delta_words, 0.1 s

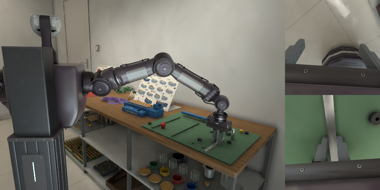R 395 457 899, 0 100 0, -69 0 73, 16. L -631 589 1338, 0 100 0, 100 0 6, 110. Base. Camera 1237, 0 23 97, 100 -2 0

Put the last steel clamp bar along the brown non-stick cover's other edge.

R down 1 near 1 tipaway 0 close 5 L right 0 tipaway 0 B500500500
